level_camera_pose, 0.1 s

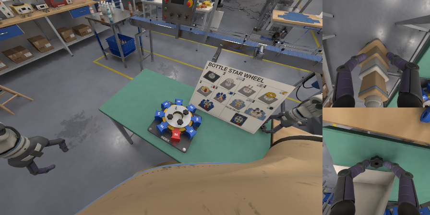R 625 600 285, -20 98 8, -39 -1 -92, 33, tips 0 -24 146, 0 25 146. L -412 467 85, 0 100 0, 29 0 96, 47, tips 0 32 146, 0 -32 146. Base. Head -17 54. Camera 620, 0 81 58, 100 0 0
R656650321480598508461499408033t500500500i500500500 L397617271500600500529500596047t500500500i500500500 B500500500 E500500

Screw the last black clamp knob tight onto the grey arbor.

R656650321480598509460500408015t500503499i500498500 L397617271500600500529500596048 E501500
